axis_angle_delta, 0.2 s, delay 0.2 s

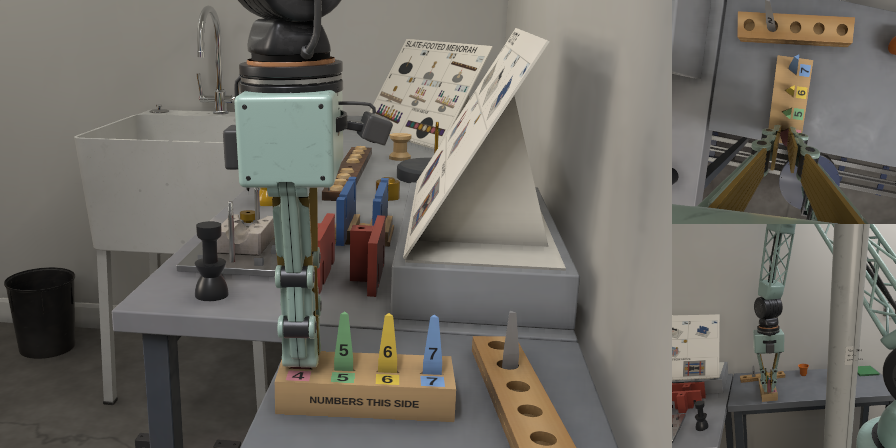R 537 314 63, 2 1 -100, 6 -100 -1, 14. Camera 664 -353 375, -13 95 -28, 99 14 1

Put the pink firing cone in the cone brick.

position: 0.0 0.0 0.0; rotation: 0.61 0.72 0.32 0.1; gripper: 2.6
